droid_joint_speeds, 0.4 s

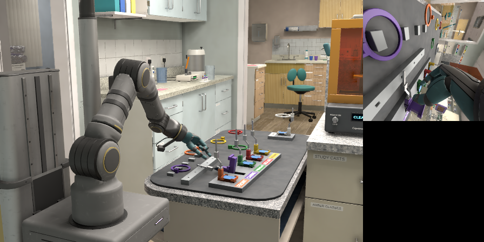R joints -86 36 12 97 -90 50 58, 158 524 73, 75 -7 -65, 8 100 0, 15, tips 12 20 105, 13 58 105, 6 36 62. Torso joints 476. Base. Camera 665 -797 481, -41 89 -19, 91 41 -1

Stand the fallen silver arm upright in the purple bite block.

[0.00, 0.01, -0.01, 0.01, -0.01, -0.01, 0.02, 0.82, 0.000, 0.000, 0.000, 0.000, 0.000, 0.000, 0.000, 0.000, 0.000, 0.000, 0.000, 0.000, 0.000]
